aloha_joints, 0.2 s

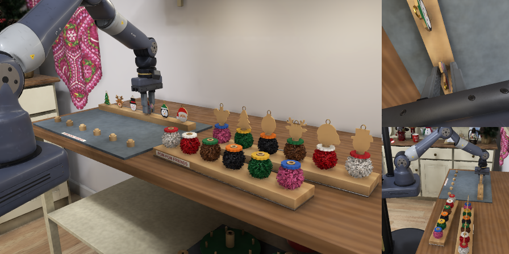R joints 0 62 55 0 64 -74, 652 -1 50, -1 1 -100, -96 28 1, 20. Torso joints 518. Base. Camera -386 -686 348, 86 42 -29, 43 -90 -3
[0.005, 1.078, 0.959, 0.008, 1.115, -1.292, 0.18, 0.518, 0.000, 0.000, 0.000]

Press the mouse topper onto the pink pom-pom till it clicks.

[0.006, 1.081, 0.961, 0.008, 1.108, -1.293, 0.18, 0.518, 0.000, 0.000, 0.000]
